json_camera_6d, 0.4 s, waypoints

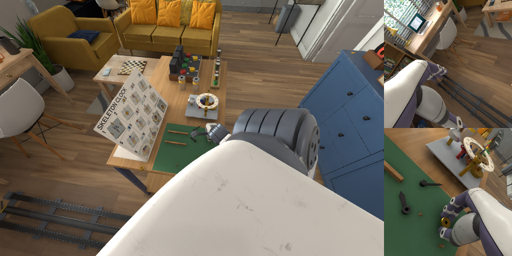R 95 52 835, 0 57 82, -2 -82 57, 14, tips 15 32 125, 24 61 126, 6 61 125, -10 40 66, -21 40 59. L -477 48 265, 0 57 82, 78 51 -36, 96, tips 15 12 123, 21 -106 124, 4 -106 125, -13 -107 122, -28 -104 102. Base. Head -52 55. Camera 737, 0 -57 -82
{"right": {"position": [0.095, 0.052, 0.835], "rotation": [-1.000, 0.015, -0.009, -0.017, -0.820, 0.572], "gripper": 0.014, "thumb": [0.015, 0.032, 0.125], "index": [0.024, 0.061, 0.126], "middle": [0.006, 0.061, 0.125], "ring": [-0.010, 0.040, 0.066], "little": [-0.021, 0.040, 0.059]}, "left": {"position": [-0.477, 0.048, 0.265], "rotation": [0.621, -0.642, 0.450, 0.784, 0.508, -0.357], "gripper": 0.096, "thumb": [0.015, 0.012, 0.123], "index": [0.021, -0.106, 0.124], "middle": [0.004, -0.106, 0.125], "ring": [-0.013, -0.107, 0.122], "little": [-0.028, -0.104, 0.102]}, "base": [0.000, 0.000, 0.000], "head": [-0.901, 0.959]}

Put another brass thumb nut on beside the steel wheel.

{"right": {"position": [0.095, 0.050, 0.833], "rotation": [-1.000, 0.014, -0.009, -0.017, -0.820, 0.572], "gripper": 0.000, "thumb": [0.016, 0.044, 0.121], "index": [0.023, 0.054, 0.124], "middle": [0.006, 0.055, 0.123], "ring": [-0.010, 0.040, 0.060], "little": [-0.020, 0.041, 0.055]}, "left": {"position": [-0.477, 0.047, 0.265], "rotation": [0.621, -0.642, 0.450, 0.784, 0.508, -0.357], "gripper": 0.096, "thumb": [0.015, 0.012, 0.123], "index": [0.021, -0.106, 0.124], "middle": [0.004, -0.106, 0.125], "ring": [-0.013, -0.107, 0.122], "little": [-0.028, -0.104, 0.102]}, "base": [0.000, 0.000, 0.000], "head": [-0.901, 0.959]}
